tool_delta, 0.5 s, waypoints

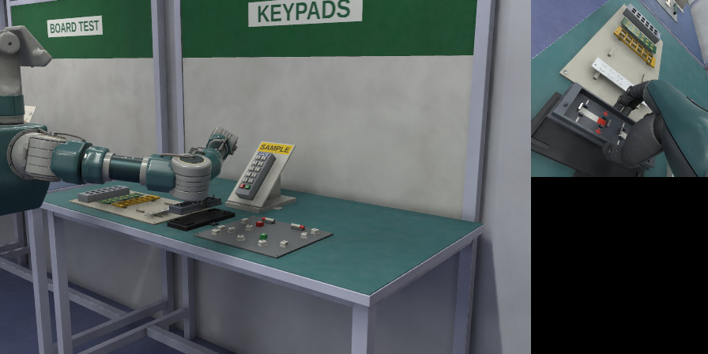R -215 419 1704, 0 100 1, -77 -1 64, 47, tips 15 16 124, 23 78 125, 7 78 125, -10 43 56, -22 42 51. Base. Camera 1300, 0 20 98, 100 0 0

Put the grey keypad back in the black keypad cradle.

R499478514501500502485t501518497i499492499m500490498r500499500l500500500 B500499500
